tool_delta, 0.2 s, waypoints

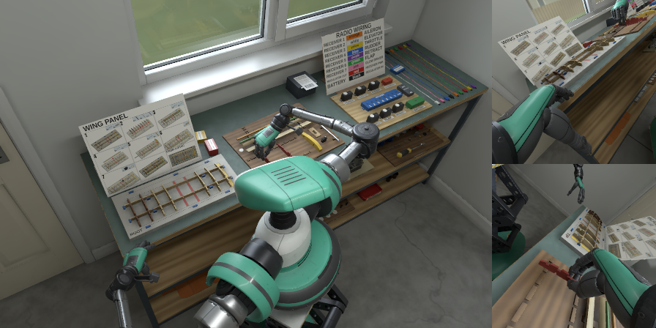R 119 1186 1097, -5 100 -5, -82 -7 -56, 0, tips 15 40 124, 24 54 125, 6 54 125, -9 40 58, -21 41 52. L -285 1233 621, 23 93 28, 11 26 -96, 96, tips 15 12 123, 21 -106 124, 4 -106 125, -13 -107 122, -28 -104 102. Base. Camera 2106, 3 75 66, 100 -4 0

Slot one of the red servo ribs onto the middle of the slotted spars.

R495538494t502515495i498493497m499494497r500500500l500500499 L500500500500499500500 B500501500
